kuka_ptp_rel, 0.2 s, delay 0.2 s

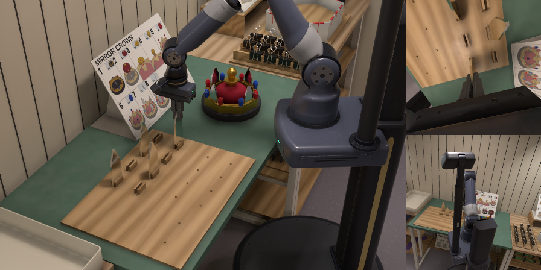R joints 4 39 96 -1 45 -65, 482 -28 131, -1 -1 -100, 88 -48 0, 4. Torso joints 578. Base. Camera 455 1448 1119, -3 -81 -59, -100 4 -1

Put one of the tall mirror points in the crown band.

PTP_REL {A1 5.66, A2 -3.18, A3 1.08, A4 -0.04, A5 1.93, A6 -8.93}
GRIP(0.1)
